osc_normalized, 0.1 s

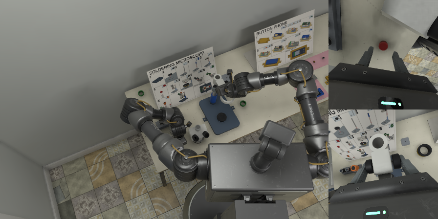R 579 58 284, 57 24 -79, 39 -92 0, 84. L 337 295 64, 0 0 -100, -87 -50 0, 55. Base. Camera -236 277 1704, 43 6 -90, 1 -100 -6

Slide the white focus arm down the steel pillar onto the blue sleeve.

[0.005, -0.002, -0.012, 0.000, 0.000, 0.000, -0.27, 0.000, 0.000, 0.000, 0.000, 0.000, 0.000, 0.01, 0.000, 0.000, 0.000]
